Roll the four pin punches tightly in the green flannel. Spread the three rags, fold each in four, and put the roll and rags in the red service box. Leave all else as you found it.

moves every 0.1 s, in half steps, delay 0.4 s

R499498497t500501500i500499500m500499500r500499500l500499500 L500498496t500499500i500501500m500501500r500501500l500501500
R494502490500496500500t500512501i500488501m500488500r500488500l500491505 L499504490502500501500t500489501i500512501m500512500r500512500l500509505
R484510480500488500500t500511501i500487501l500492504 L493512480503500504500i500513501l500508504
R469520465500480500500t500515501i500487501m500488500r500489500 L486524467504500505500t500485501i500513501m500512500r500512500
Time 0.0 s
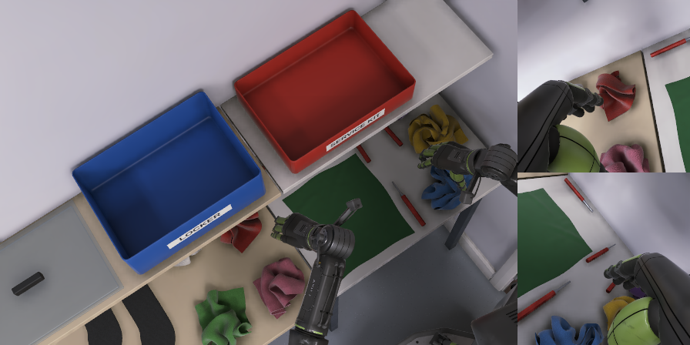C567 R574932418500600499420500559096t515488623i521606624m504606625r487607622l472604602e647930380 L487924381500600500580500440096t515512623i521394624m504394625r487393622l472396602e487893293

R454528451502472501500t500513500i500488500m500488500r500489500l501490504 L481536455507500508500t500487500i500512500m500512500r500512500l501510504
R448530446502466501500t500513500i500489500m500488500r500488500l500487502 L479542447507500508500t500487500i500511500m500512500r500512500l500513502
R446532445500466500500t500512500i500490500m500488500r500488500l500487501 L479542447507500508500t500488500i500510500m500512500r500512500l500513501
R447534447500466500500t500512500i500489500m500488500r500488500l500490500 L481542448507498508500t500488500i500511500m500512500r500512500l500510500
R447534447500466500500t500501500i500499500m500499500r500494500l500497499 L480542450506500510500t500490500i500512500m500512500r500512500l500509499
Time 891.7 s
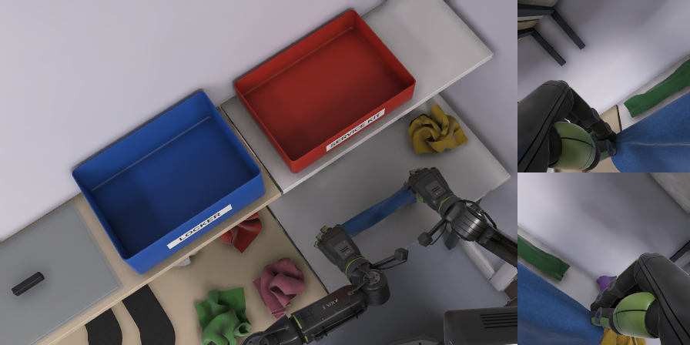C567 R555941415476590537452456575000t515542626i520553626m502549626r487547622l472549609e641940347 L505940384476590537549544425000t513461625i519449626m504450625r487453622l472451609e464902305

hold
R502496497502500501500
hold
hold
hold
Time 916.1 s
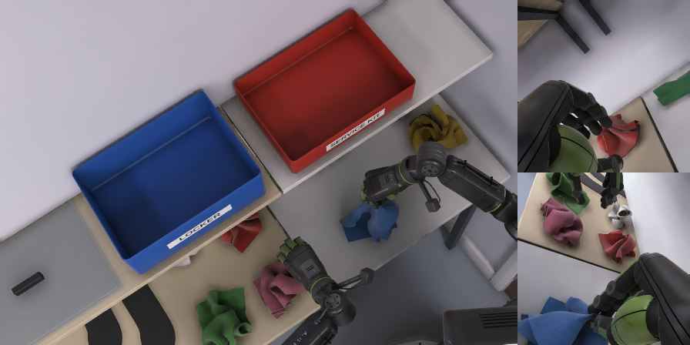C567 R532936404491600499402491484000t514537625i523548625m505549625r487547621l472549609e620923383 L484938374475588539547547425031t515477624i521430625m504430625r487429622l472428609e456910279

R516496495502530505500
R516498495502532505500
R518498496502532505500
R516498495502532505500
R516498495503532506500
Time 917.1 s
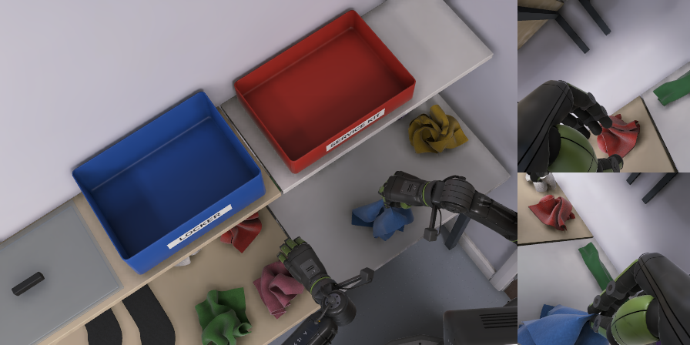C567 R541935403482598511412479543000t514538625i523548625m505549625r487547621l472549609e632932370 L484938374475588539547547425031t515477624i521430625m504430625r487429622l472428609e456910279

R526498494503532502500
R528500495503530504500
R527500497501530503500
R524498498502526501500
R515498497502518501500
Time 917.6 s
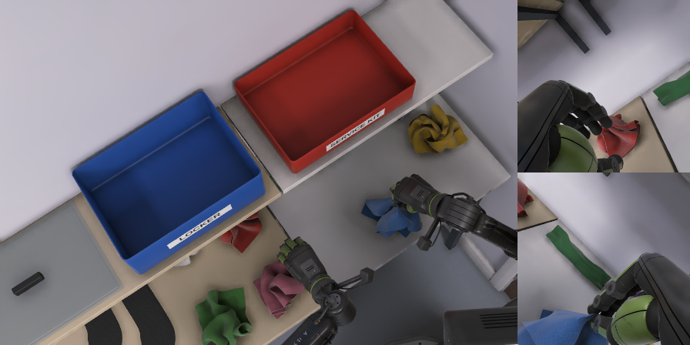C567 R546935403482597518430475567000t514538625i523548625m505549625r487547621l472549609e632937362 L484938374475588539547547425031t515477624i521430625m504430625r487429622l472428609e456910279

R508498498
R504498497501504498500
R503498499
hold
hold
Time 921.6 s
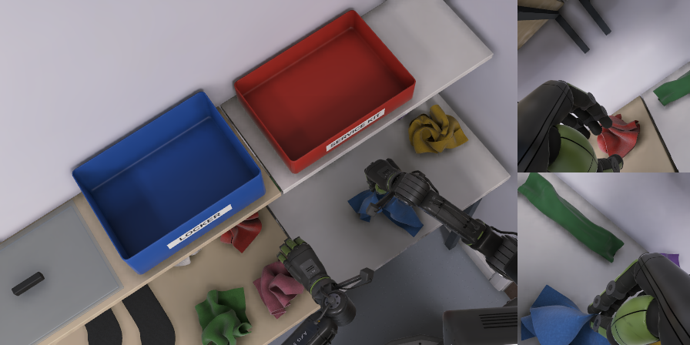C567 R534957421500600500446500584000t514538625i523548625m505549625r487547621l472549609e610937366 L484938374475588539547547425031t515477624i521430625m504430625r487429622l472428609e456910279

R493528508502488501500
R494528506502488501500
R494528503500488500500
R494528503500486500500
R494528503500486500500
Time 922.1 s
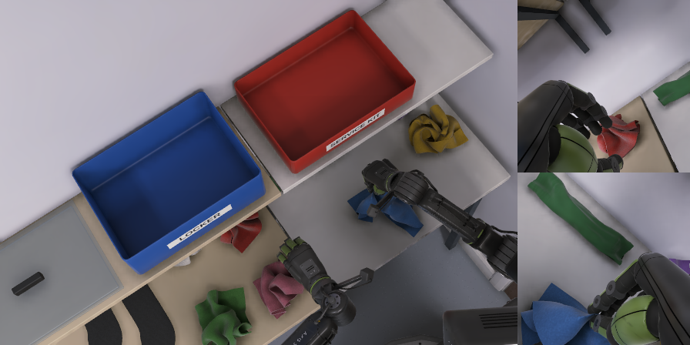C567 R533962422500600500440500580000t514538625i523548625m505549625r487547621l472549609e610936366 L484938374475588539547547425031t515477624i521430625m504430625r487429622l472428609e456910279

R495528502500486500500
R496522500502488501500
R497514501502492501500
R498506499
hold
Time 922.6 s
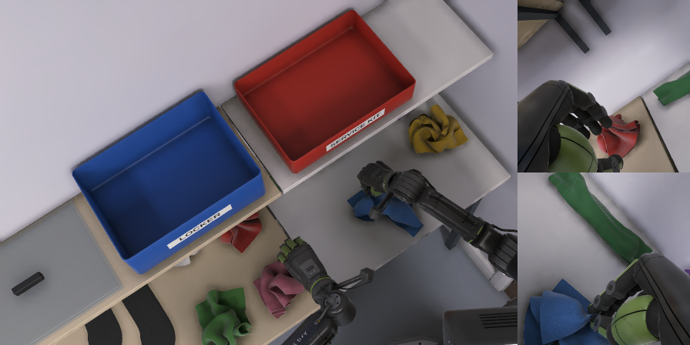C567 R531971424500600500430500571000t514538625i523548625m505549625r487547621l472549609e611936367 L484938374475588539547547425031t515477624i521430625m504430625r487429622l472428609e456910279

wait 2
Rt504526489i496487494m499494497r500502501l500502500
Rt502511495i498500499m499504499r500509501l498508501
Rt501494499i498514501m499516500r499517501l499517501
Rt501486500i497520501r500519500l500519500
Rt502482502i498520500m500516501l501513499
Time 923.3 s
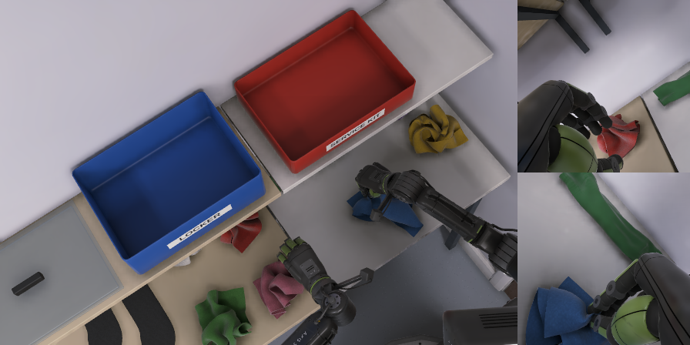C567 R530974424500600501426500567000t514538624i523548625m505549625r487547621l472549609e611936367 L484938374475588539547547425031t515477624i521430625m504430625r487429622l472428609e456910279

Rt500489501i498511499m500508500r501507499l501507499
Rt500497500i499503499m500504500l501503500
hold
Rr500501500
hold
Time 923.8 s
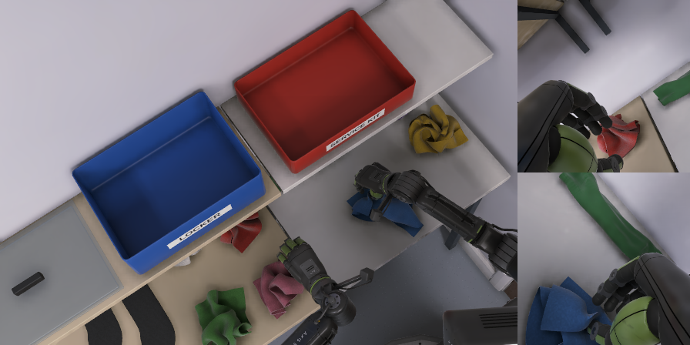C567 R530974424500600501426500567023t515528624i522566626m504565625r487567622l471568609e611936367 L484938374475588539547547425031t515477624i521430625m504430625r487429622l472428609e456910279

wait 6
R501490498t500499500i500501500r500501500l500501500
R501480498
R501466498
R503458499499500502500
R504456500
R509456500
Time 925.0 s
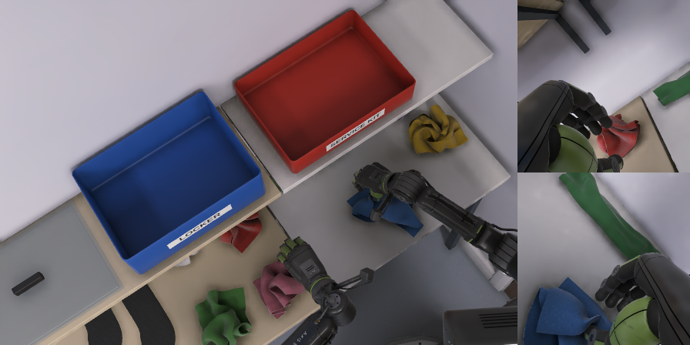C567 R530973424500600501426500567030t515524624i521569625m504569625r488570621l472572609e611936367 L484938374475588539547547425031t515477624i521430625m504430625r487429622l472428609e456910279

R520454502503504504500
R530454503506506506500
R543456506508508507500
R551456510508510507500
R558460512509512508500
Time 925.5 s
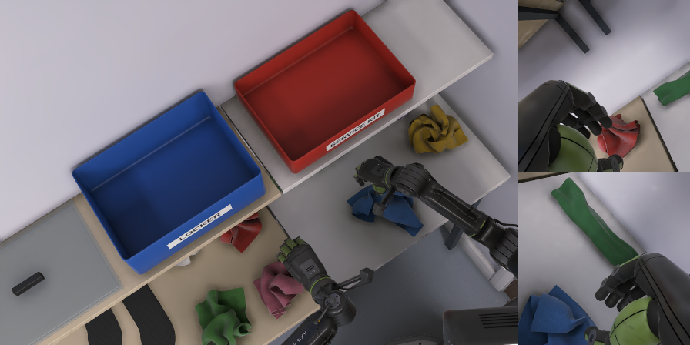C567 R531962424499600500427499568031t515524624i521570625m504569625r488570621l472572609e612934370 L484938374475588539547547425031t515477624i521430625m504430625r487429622l472428609e456910279

R560466511509512509500
R565474511508512507500
R568482513506510506500
R571488512506510506500
R573490513507510504500
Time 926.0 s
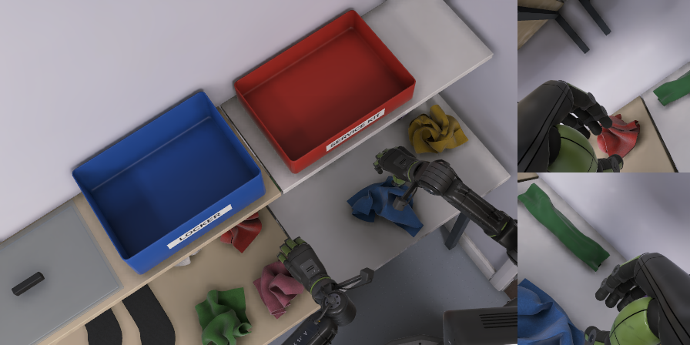C567 R542952427493599508433489573031t515524624i521570625m504569625r488570621l472572609e622935369 L484938374475588540547547425031t515477624i521430625m504430625r487429622l472428609e456910279

R571492512507510504500
R569492511505510503500
R557494509505508503500
R540496506503506502500
R520496502
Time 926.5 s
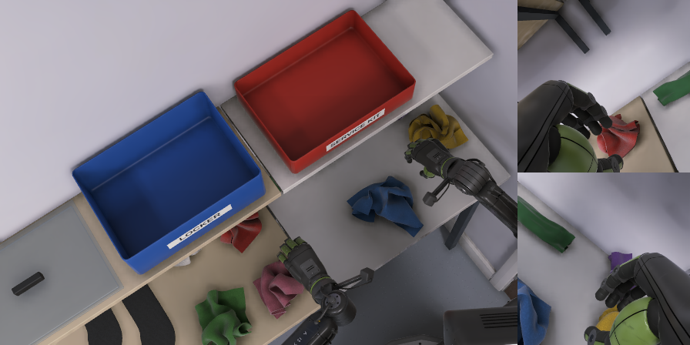C567 R563947432488598516442480579031t515524624i521570625m504569625r488570621l472572609e637934364 L485938374475588539547547425031t515477624i521430625m504430625r487429622l472428609e456910279

hold
hold
hold
hold
hold
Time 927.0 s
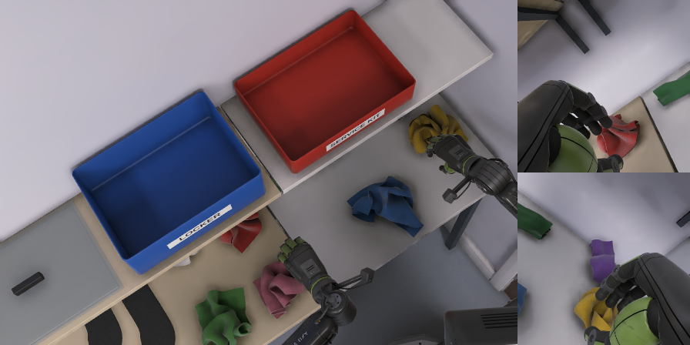C567 R574946434487597520447476582031t515524624i521570625m504569625r488570621l472572609e647933359 L485938374475588539547547425031t515477624i521430625m504430625r487429622l472428609e456910279

R499498497
hold
R499498497
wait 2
L514504508497500498500t500496499i500501500m500501500r500503500l501503500
L530512519492498493500t501487497i500505499m500503499
L547520531487498490500t501494499i500502500m500501500
L558524539485500489500t501488497i500506499m500503499e537516569
L562526544483500490500t500501501i500501500m500501500e543514575
L563528542483500490500t500493498i500505499m500503499e549514571
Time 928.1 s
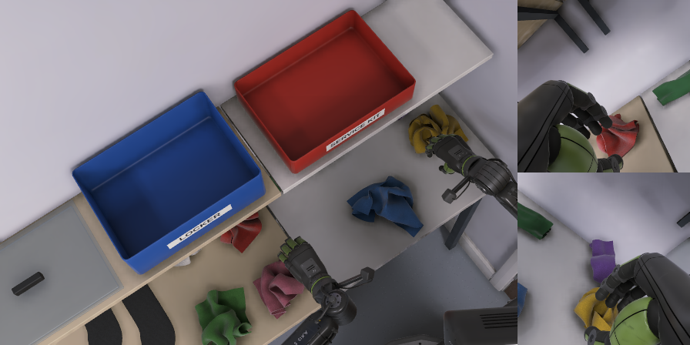C567 R574946434487597520447476582031t515524624i521570625m504569625r488570621l472572609e647933359 L485939374475589539547546425031t515477624i521430625m504430625r487429622l472428609e457910280

L564530541484500488500t499509502i500497501m500499501e552512566
L563528542484500488500m500499501e554510563
L563528542485500489500e558508560
R499498497 L562528541485500489500e559506554
L562530541485500489500e563504551
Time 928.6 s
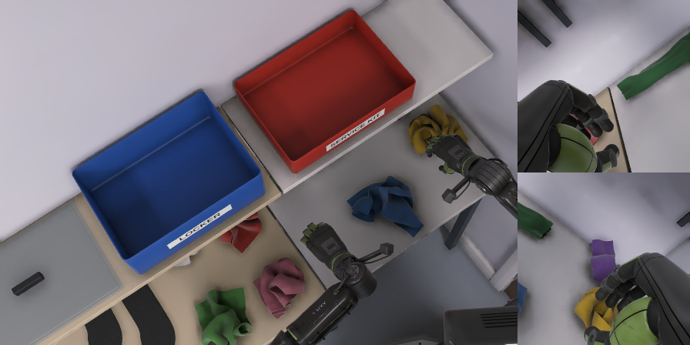C567 R574946434487597520447477582031t515524624i521570625m504569625r488570621l472572609e647933359 L501947385484596525552529420016t516466623i521436624m504433624r487432622l473430609e468915298

L560530540487500490500e562500549
L548522534491500492500
L534514521494500494500
L516506509497500496500
hold
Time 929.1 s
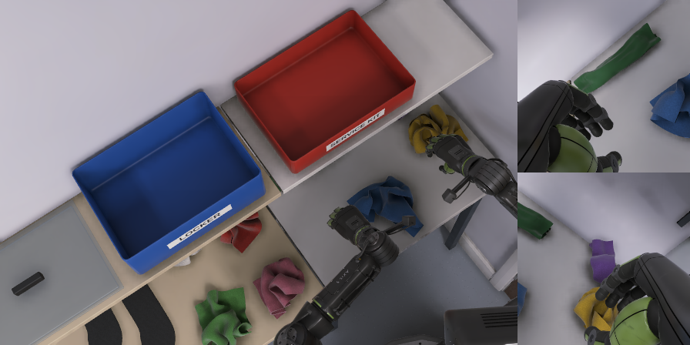C567 R574946434487597520447476582031t515524624i521570625m504569625r488570621l472572609e647933359 L517955396493599511554513417026t515473624i521433625m504433625r487432622l473430609e484917314

L499498497
L499498497500500500500
hold
R499498497i500501500r500499500l500499500
R493498496500494500500t500505499i500499500m500499500 L496496495
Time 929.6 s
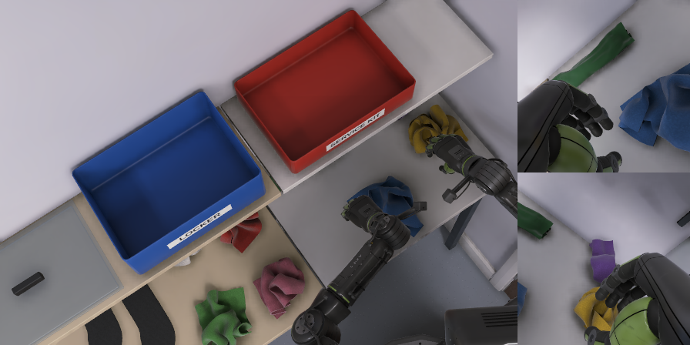C567 R574946434487597520447476582031t515524624i521570625m504569625r488570621l472572609e647933359 L527960403498600503554504416026t515473624i521433625m504433625r487432622l473430609e492917320

R484498496499486497500t500501500 L491496491
R475498495497478496500t500506499i500498500 L486496488502500501500
R469500494496472495500t501512497i500495499m500497499 L484496484
R467500493497468494500t500498500i500500501m500501500 L482496483
R465500492497468494500t500495501m500501500 L484494484502500501500
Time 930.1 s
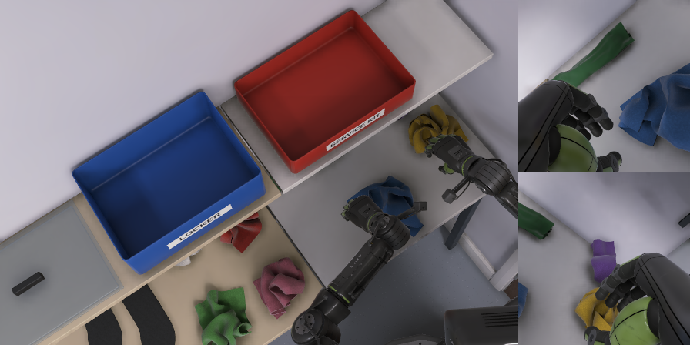C567 R573947434487597519446477581030t515525624i521570625m504569625r488570621l472572609e647933360 L527960402498600503554504416026t515473624i521433625m504433625r487432622l473430609e492917320

R465500492496468495500 L482494483
R467500493496468495500 L482496483
R465500492496468495500 L482496483502500501500
R464502494496470495500 L484496484
R463502493497470496500 L482494483
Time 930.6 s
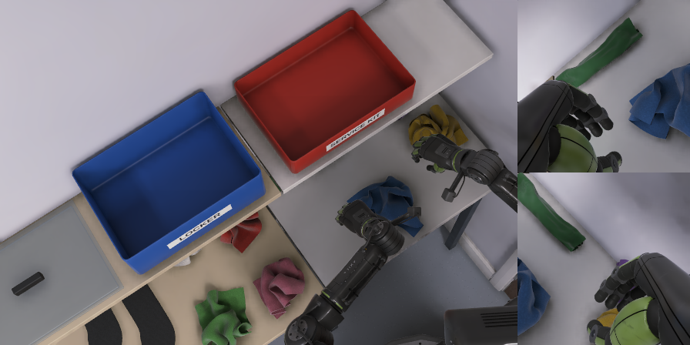C567 R565947433488598513426482564025t515528623i521568626m504569625r488569621l472571609e645928368 L523959399497600504554505416026t515473624i521433625m504433625r487432622l473430609e488918316

R464504491498468495500 L482494483e481494489
R465506489498468495500 L482496483502500501500
R464508491500468496500 L484496484
R462510490500468496500 L484496484
R463510488499468497500 L484494484502500501500
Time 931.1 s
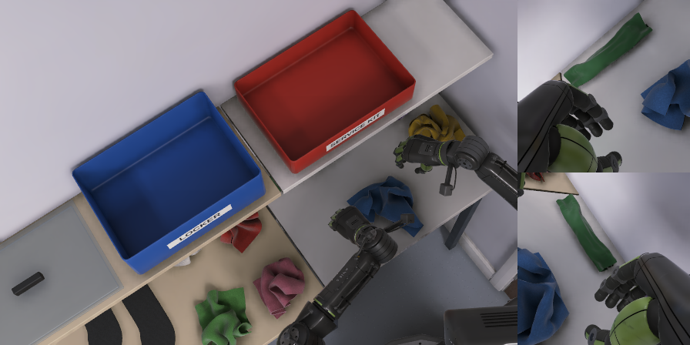C567 R557948431489599506410488543028t515525624i521569626m504569625r488569621l472571609e639924376 L519958396497600505554506416026t515473624i521433625m504433625r487432622l473430609e483918312

R465508489501470498500 L482496483
R464508491502470497500 L484496484
R462510490500468496500 L483494486502500501500
R463510488500468496500 L484494484
R463510488500468496500 L482494483
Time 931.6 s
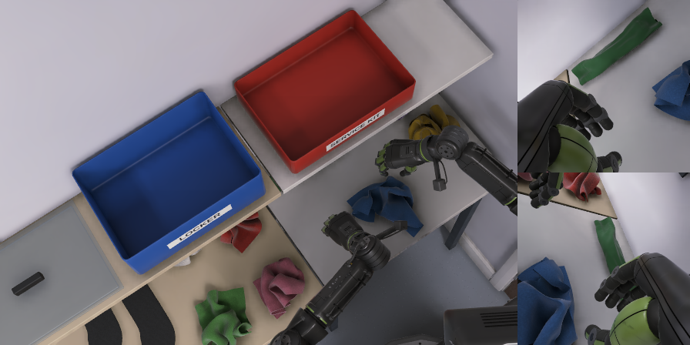C567 R546951429493600502401493513028t515525624i521569626m504569625r488569621l472571609e629922382 L514958392496600506554507416026t515473624i521433625m504433625r487432622l473430609e478918308

R462510490500468496500 L482494483502500501500
R462510490502470497500 L482496483
R465514489502470497500 L484496484
R465522489499470497500 L484496484502500501500
R465528489499470497500 L484496484e482492488
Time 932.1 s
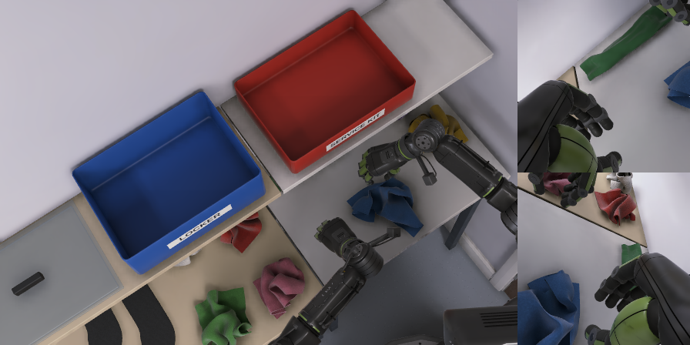C567 R535955427496600500402496480028t515525624i521569626m504569625r488569621l472571609e616919386 L509957388495600507554509416026t515473624i521433625m504433625r487432622l473430609e474918304

R471532491501478498500 L486496488e484492491
R481530494503486499500 L489496491
R491518495502492501500 L497496494
hold
hold
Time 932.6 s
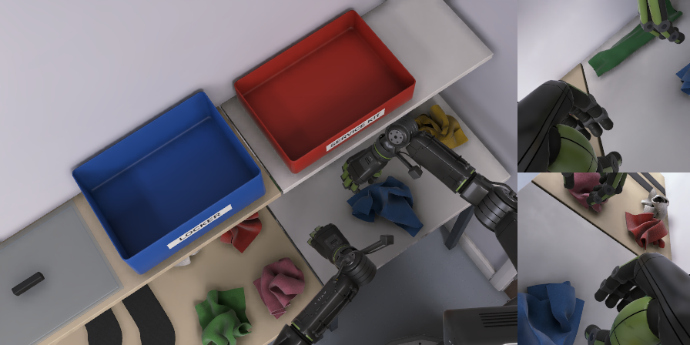C567 R526960425499600500411499455028t515525624i521569626m504569625r488569621l472571609e600913389 L505956384495599509554510416026t515473624i521433625m504433625r487432622l473430609e470917299

hold
hold
hold
R501504498
R501510498
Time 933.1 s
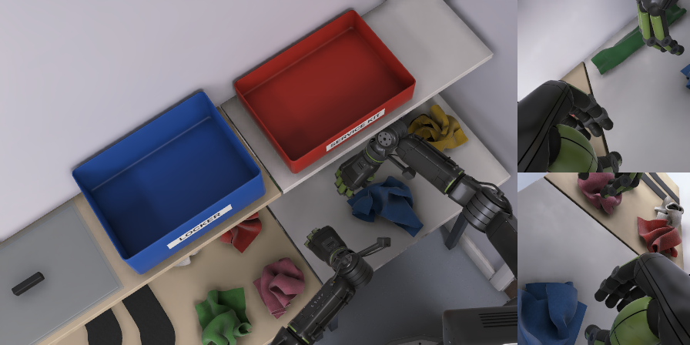C567 R523966424499600500416500446028t515525624i521569626m504569625r488569621l472571609e595912388 L503956383495599509554510416026t515473624i521433625m504433625r487432622l473430609e469917298

R501516498
R501520498
R500522496
R500524496498500499500
R500524496
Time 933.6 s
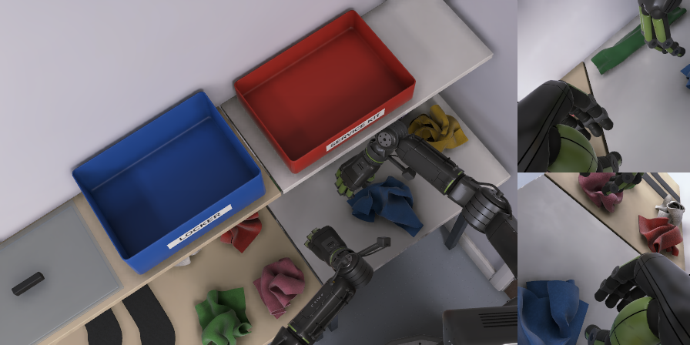C567 R523968424499600500416500446028t515525624i521569626m504569625r488569621l472571609e594912388 L503956383495599509554510416026t515473624i521433625m504433625r487432622l473430609e469917298

R499520497
R502516497
R502510497
R502506497
R501500498
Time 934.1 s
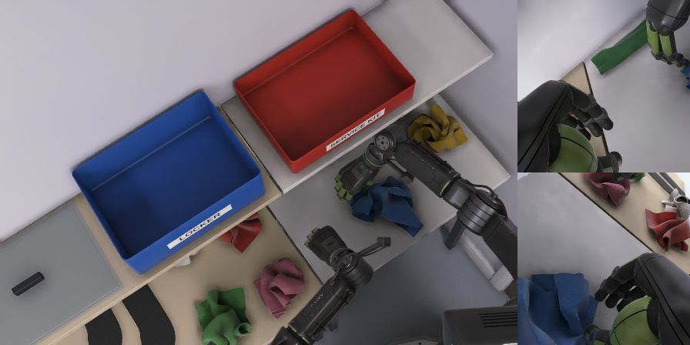C567 R523975424500600499416500446028t515525624i521569626m504569625r488569621l472571609e591912387 L503956383495599509554510416026t515473624i521433625m504433625r487432622l473430609e469917298

hold
hold
hold
hold
hold
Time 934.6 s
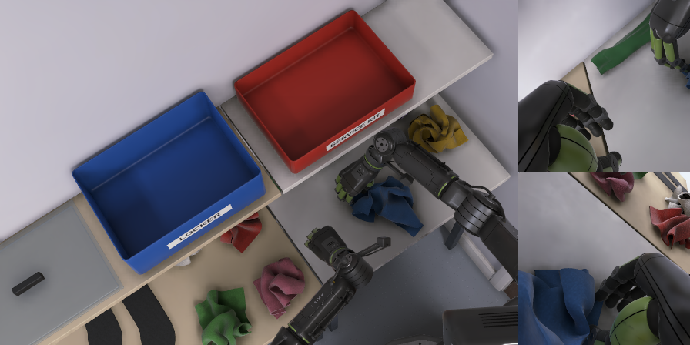C567 R523977424500600500416500446028t515525624i521569626m504569625r488569621l472571609e590912386 L503956383495599509554510416026t515473624i521433625m504433625r487432622l473430609e469917298

R504496497
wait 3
R502498497
R502500497
R502502497
R499502497
R499502497
R502502497
R502502497
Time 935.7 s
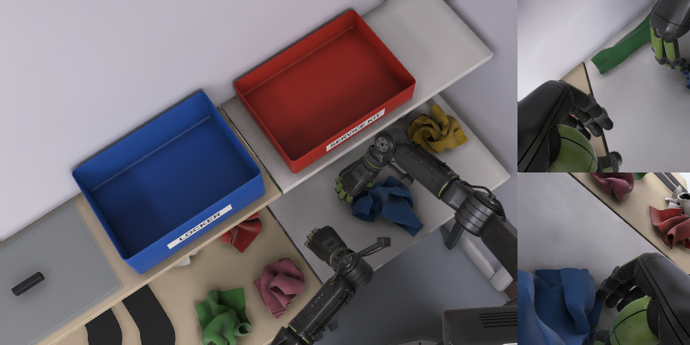C567 R523978424500600500416500446028t515525624i521569626m504569625r488569621l472571609e590912386 L503956383495599509554510416026t515473624i521433625m504433625r487432622l473430609e469917298

R502502497
R502504497i500500499
hold
hold
hold
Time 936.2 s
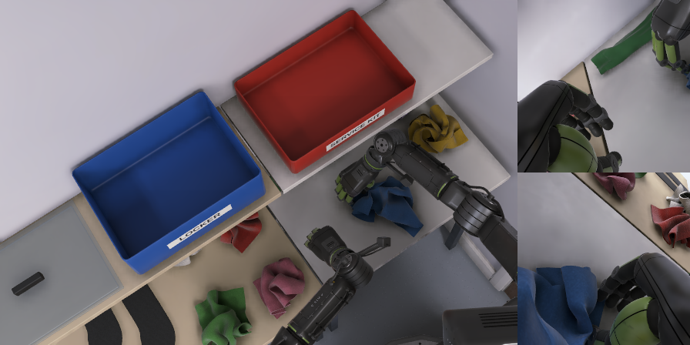C567 R523979424500600500416500446028t515525624i521569626m504569625r488569621l472571609e589912386 L503956383495599509554510416026t515473624i521433625m504433625r487432622l473430609e469917298

Rt500503500i500499500r500495500l500495500
Rt501513497i500494499m500497499
Rt502522493i500489497m500494498
Rt502525491i500487497m500493498r500498500l500498500
Ri500490498m500494499r500498500l500498500
R502500497t500509497m500495500r500497500l500497500
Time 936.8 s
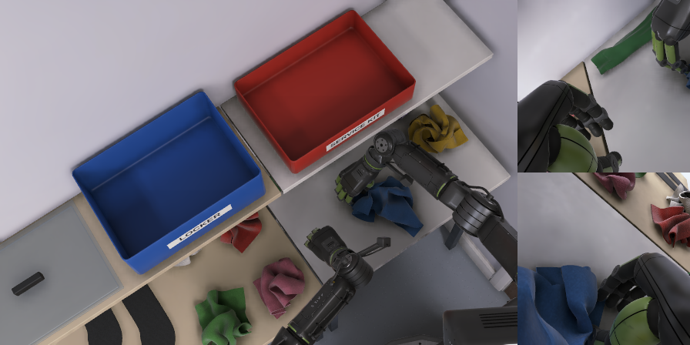C567 R523979424500600500416500446028t516526624i521569625m504569625r488569621l472571609e588912386 L503956383495599509554510416026t515473624i521433625m504433625r487432622l473430609e469917298

R502502497t501509497i499492498m500496500r500496500l500496500
Rt501511496m500496499r500496500l500496500
Rt501512496i499490497m500495499r500496500l500496500
Rt501512495
Rt501512495i500489497r500498500l501498500
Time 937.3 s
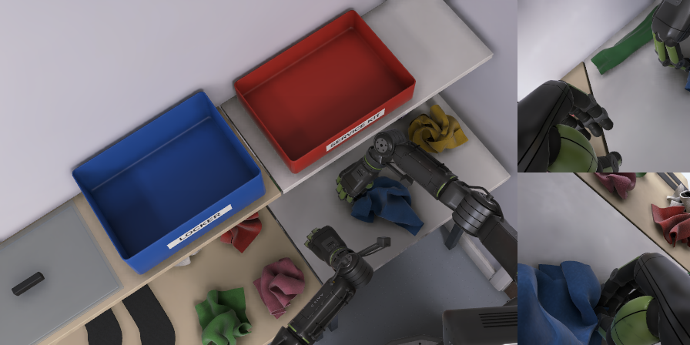C567 R523979424500600500416500446000t517545619i521559623m504561623r488563621l472565609e588912386 L503956383495599509554510416026t515473624i521433625m504433625r487432622l473430609e469917298

Rt501513494i500488496m501495498r500498500l501498500
hold
R503504495501500498500i499488496m501495498r500498500
R503502495t501514494l500499500
Ri499487496
Rm500495498
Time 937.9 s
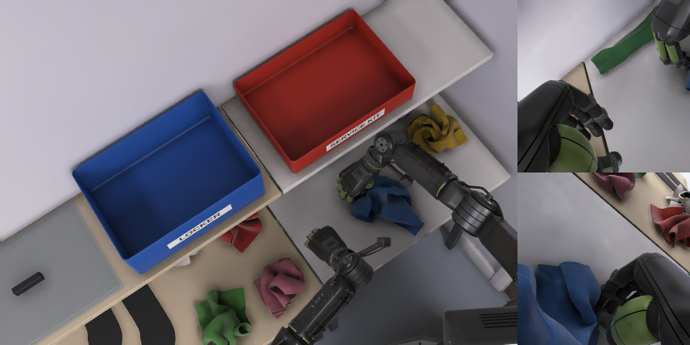C567 R523979424500600499416499446000t517546620i521559624m504558624r488557621l473559610e588912386 L503956383495599509554510416026t515473624i521433625m504433625r487432622l473430609e469917298

R502504497t502515493m500494498r500499500l500499500
Ri500486495
Rl500499500
R502502497m500494498r500499500l500499500
Rt501516493
hold
Ri499485495l500499500
Rt501516492m500496498r500499500
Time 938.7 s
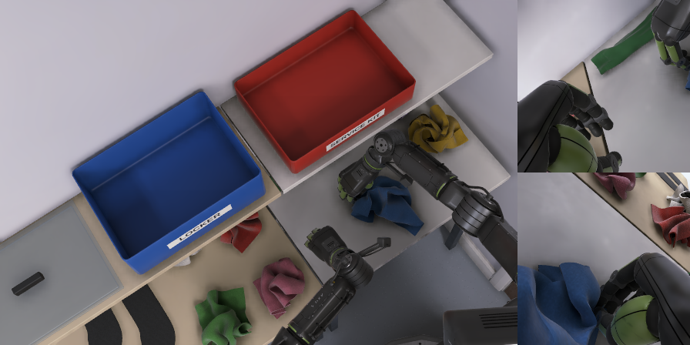C567 R523979424500600500416500446000t517546620i521559625m504557624r488555621l473557609e588912386 L503956383495599509554510416026t515473624i521433625m504433625r487432622l473430609e469917298

Rl500499500
Rt502516492i499484494l500499500
R505504496r500499500
hold
R504502497t503516493l500499500
R504494497
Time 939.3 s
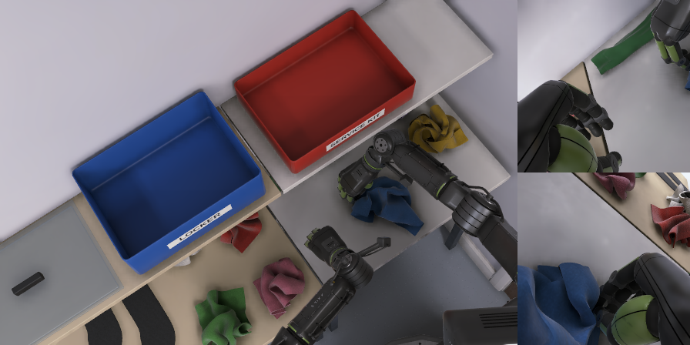C567 R522979424500600500416500446000t515547620i521558625m504551622r488553621l472555610e588912386 L503956383495599509554510416026t515473624i521433625m504433625r487432622l473430609e469917298

R505482496500502500500m500498500
R505466496500504500500i498484494r500499500
R505456498500504500500t503515492l500499500
R505454498502506501500t503516492m501497499
R508458498500510500500i499483494r500499500
R509460500500516500500
R511462504500520500500
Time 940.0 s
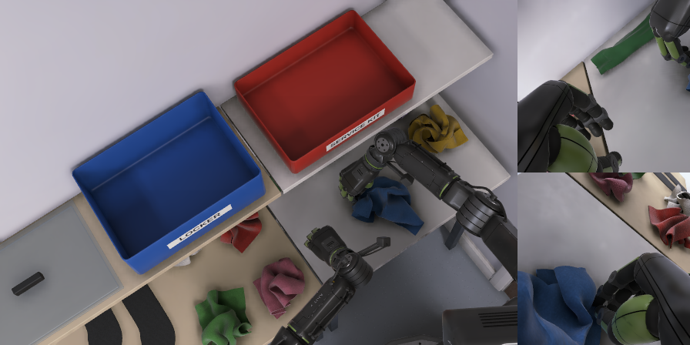C567 R523976424500600500415500447000t515549620i522558625m504552623r488552621l472554610e592913386 L503956383495599509554510416026t515473624i521433625m504433625r487432622l473430609e469917298

R516466504500526500500i499483493m500496498r500499500l500499500
R518468505500530500500
R519468506500530500500t503517491
R518468508500532500500
R518468508500532500500
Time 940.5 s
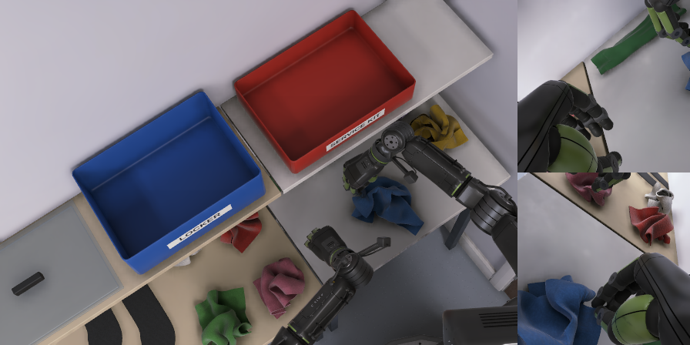C567 R525965424500600500409500458000t515548621i521557626m504551623r488551621l472553610e600916387 L503956383495599509554510416026t515473624i521433625m504433625r487432622l473430609e469917298

R519470506500532500500
R521472507502532501500
R521474507501532503500
R521476507501532503500t503517492
R521478507501532503500
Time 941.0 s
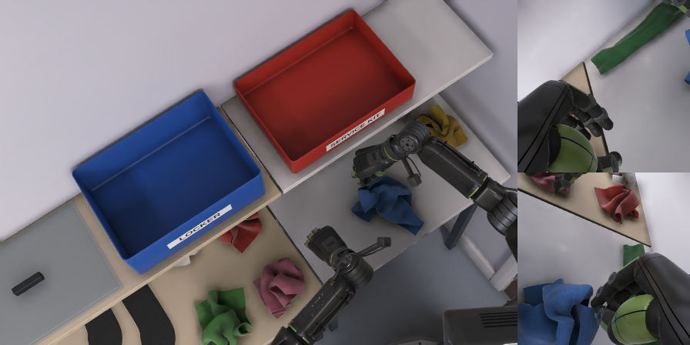C567 R530956427500600500401500486000t515549621i522557626m504551623r488550621l472552610e610918387 L503956383495599509554510416026t515473624i521433625m504433625r487432622l473430609e469917298

R520480509503532504500
R521482507503532504500
R523482508503532504500t503517491
R521482507502532505500
R521482507502532505500
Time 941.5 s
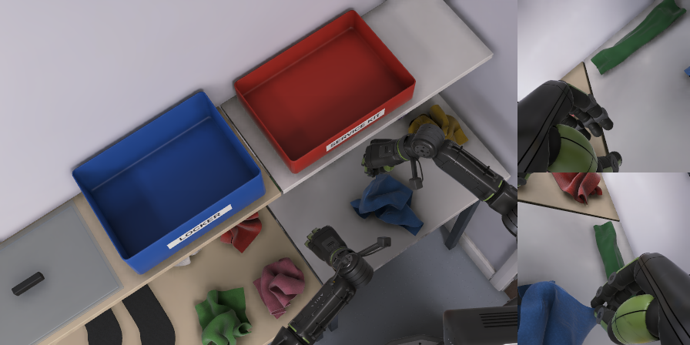C567 R536950430498600501401498517000t515549621i522558626m504551623r488550621l472552610e619921385 L503956383495599509554510416026t515473624i521433625m504433625r487432622l473430609e469917298

R523482508503532504500
R521482507503532504500
R519482506503530504500
R516486504501524503500
R511488504501518503500
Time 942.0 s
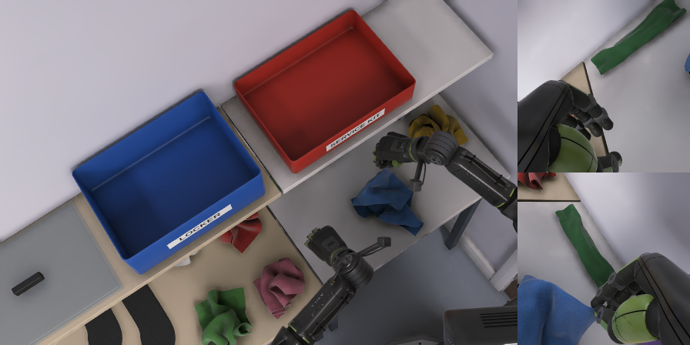C567 R541945433494600504412493546000t515549621i522558626m504551623r488550621l472552610e625923382 L503956383495599509554510416026t515473624i521433625m504433625r487432622l473430609e469917298

hold
hold
hold
hold
hold
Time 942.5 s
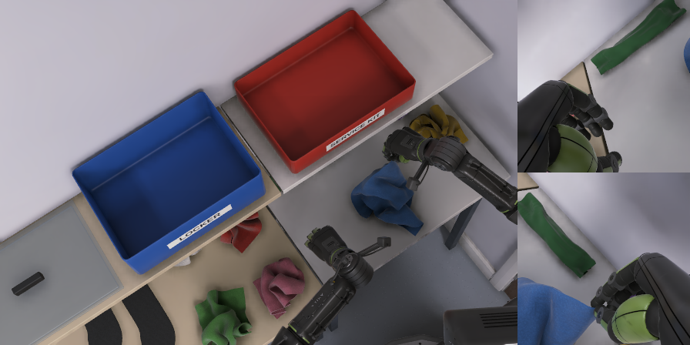C567 R546942435492599507426490567000t515549621i522558626m504551623r488550621l472552610e628925380 L503956383495599509554510416026t515473624i521433625m504433625r487432622l473430609e469917298

R499498497
hold
R497498496
hold
R499498497
hold
R502496497502502501500
R502488492505504503500
R502476488509506508500
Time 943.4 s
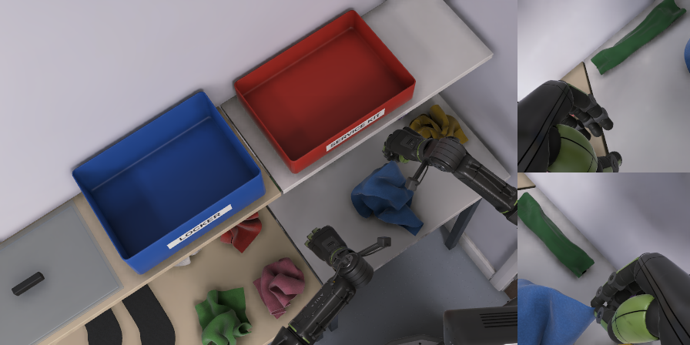C567 R546942435492599507427490567000t515549621i522558626m504551623r488550621l472552610e627925380 L503956383495599509554510416026t515473624i521433625m504433625r487432622l473430609e469917298

R504464481515510513500
R506458478520514518500
R506456476522514519500
R505454475520512518500
R503454474521512516500
R501456473522512517500
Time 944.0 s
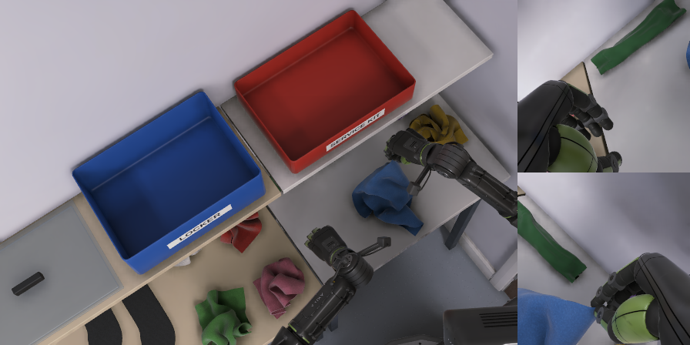C567 R546937433487598514431481570000t515549621i522558626m504551623r488550621l472552610e630927377 L503956383495599509554510416026t515473624i521433625m504433625r487432622l473430609e469917298

R502456471524510518500
R503458470524508518500
R500456468525508516500e502518464
R500456468523508515500e499518465
R501454466523506515500e495520463
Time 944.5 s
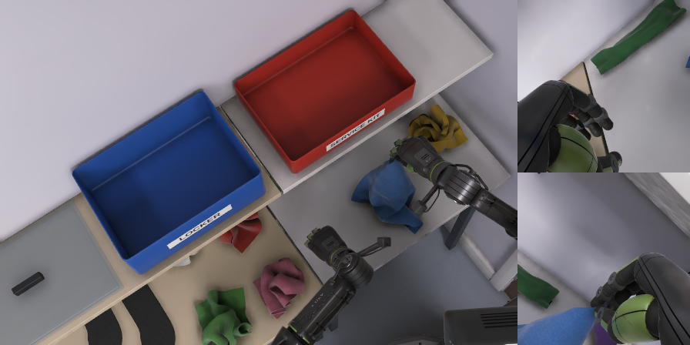C567 R547926429475591533444458571000t515549621i522557626m504551623r488550621l472552610e633933369 L503956383495599509554510416026t515473624i521433625m504433625r487432622l473430609e469917298

R502452467523504515500
R502446467525502516500
R502444467523502515500
R501454473518500512500
R501466482514500508500
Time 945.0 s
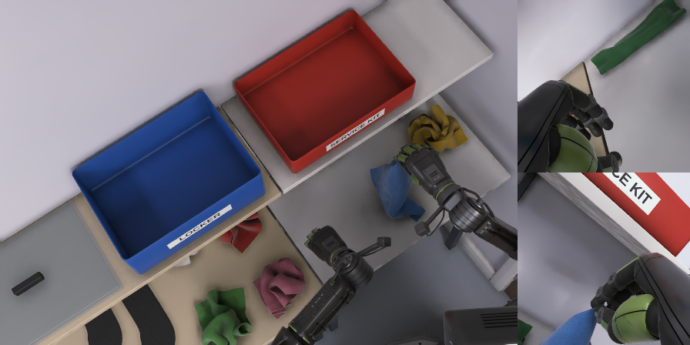C567 R547914421464576555458435563000t515550621i522557626m504551623r488550621l472552610e634938358 L503956383495599509554510416026t515473624i521433625m504433625r487432622l473430609e469916298

R503482490507500504500
hold
R501498498
hold
hold
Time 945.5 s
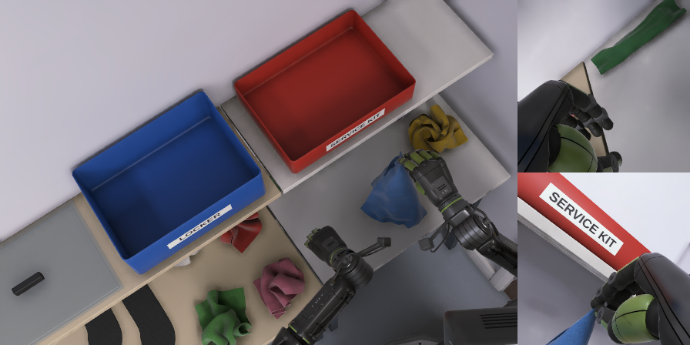C567 R548900414456558569469418549000t515550621i522557626m504551623r488550621l472552610e632941351 L503956383495599509554510416026t515473624i521433625m504433625r487432622l473430609e469916298

hold
hold
hold
hold
hold
